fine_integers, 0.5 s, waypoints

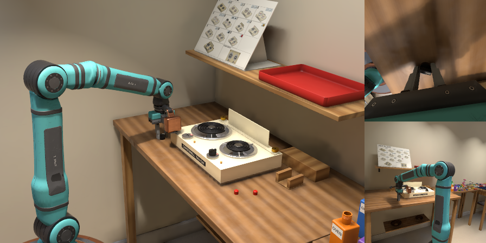R 621 -17 15, 0 0 -100, 95 -32 0, 29. Base. Camera -628 -1351 826, 67 64 -38, 69 -72 -1
62109,-1704,1542,-25548,-18243,23,2877,0,0,0

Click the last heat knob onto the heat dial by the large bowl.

62103,-2658,4832,-25557,-18249,13,0,-1,-14,1
